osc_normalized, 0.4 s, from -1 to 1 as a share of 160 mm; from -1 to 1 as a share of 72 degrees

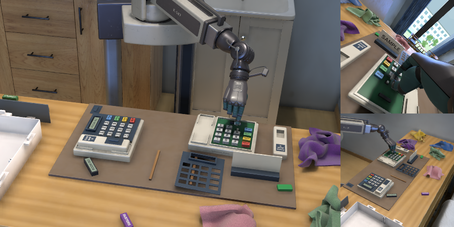R 603 237 83, 10 -4 -99, 94 -32 11, 0, tips 15 34 122, 16 60 122, 7 32 70, -8 29 64, -17 31 57. Base. Camera 1986 -190 1025, -83 12 -54, 12 99 3

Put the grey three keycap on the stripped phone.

[-0.030, 0.034, -0.049, -0.001, -0.002, -0.001, 1.00, 0.000, 0.000, 0.000, 0.000, 0.000, 0.000, 0.000, 0.000, 0.000, 0.000, 0.000, 0.000, 0.000, 0.000, 0.000, 0.000, 0.000, 0.000]
